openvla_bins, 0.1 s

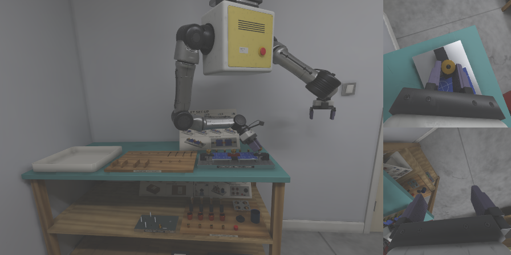R 789 -63 1095, 4 98 20, 93 4 -37, 94. L 358 111 985, 56 80 -22, -58 18 -79, 27. Base. Camera 1228, -4 -98 -20

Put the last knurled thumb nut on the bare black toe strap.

128 128 128 128 128 128 255 128 130 128 128 128 128 3 128 128 128
